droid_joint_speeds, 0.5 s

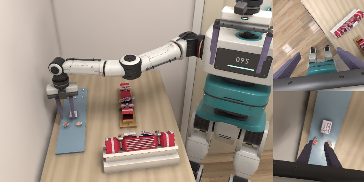R joints 85 28 90 46 -86 -89 69, 414 -684 63, -1 0 -100, -60 80 1, 40. L joints 149 0 -109 60 149 -106 58, 372 -13 459, 0 0 -100, 0 -100 0, 128. Torso joints 380. Base. Camera 1179 25 856, -76 -35 -55, -42 91 0

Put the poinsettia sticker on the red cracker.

[-0.02, 0.11, 0.01, -0.25, 0.01, 0.02, 0.26, 0.69, 0.00, 0.00, 0.00, 0.00, 0.00, 0.00, 0.00, 0.00, 0.000, 0.000, 0.000, 0.000]
